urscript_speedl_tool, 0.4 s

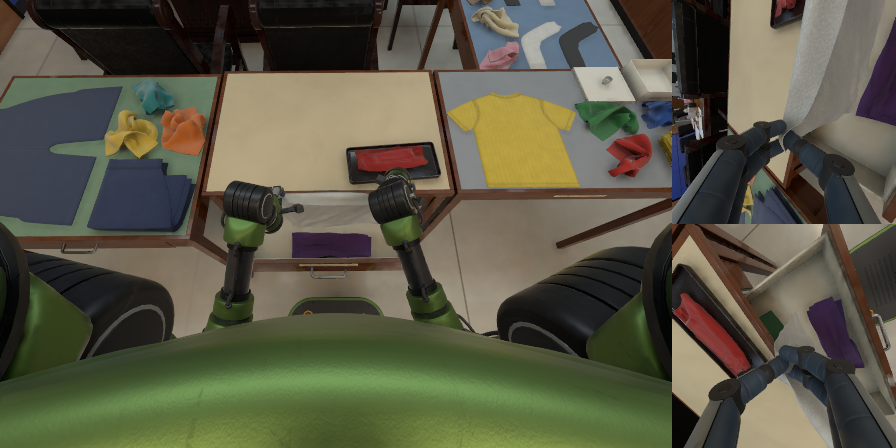R 141 695 353, 0 97 24, -42 21 -88, 0, tips 0 -3 143, 12 4 144, -12 8 146. L -161 678 343, 0 69 72, 9 72 -69, 0, tips 0 5 146, 12 -6 148, -12 -4 147. Base. Head 0 69. Camera 1638, 0 93 36, 100 0 0

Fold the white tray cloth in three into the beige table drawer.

speedl(in_tool([0.006, 0.016, 0.028, 0.00, 0.00, 0.00]), a=5) # right
rq_move(254) # right
set_thumb([0.000, 0.000, 0.000]) # right
set_index([0.000, 0.000, 0.000]) # right
set_middle([0.000, 0.000, 0.000]) # right
speedl(in_tool([-0.002, 0.026, 0.015, -0.08, -0.01, 0.00]), a=5) # left
rq_move(254) # left
set_thumb([0.000, 0.000, 0.000]) # left
set_index([0.000, 0.000, 0.000]) # left
set_middle([0.000, 0.000, 0.000]) # left
set_base([0.000, 0.000, 0.000])
set_head([0.00, 0.00])
